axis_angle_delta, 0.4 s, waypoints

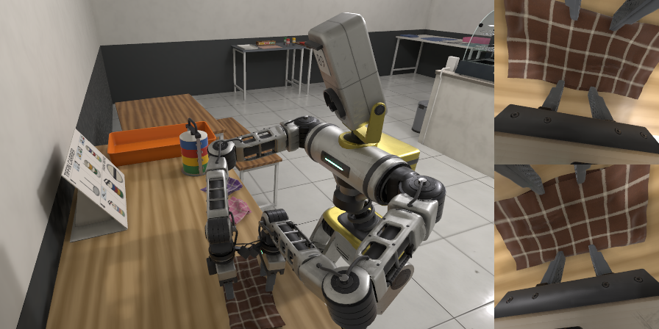R 440 3 32, -7 2 -100, 20 98 0, 46. L 329 27 33, 8 -1 -100, -21 -98 0, 46. Base. Camera 653 584 760, -38 -79 -48, -90 43 0

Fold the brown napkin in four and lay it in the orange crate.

right position: 0.1 -0.1 -1.8; rotation: -0.51 0.16 0.84 0.1
left position: 0.0 0.0 -1.9; rotation: -0.26 0.58 -0.77 0.1
base: 0.0 0.0 0.0
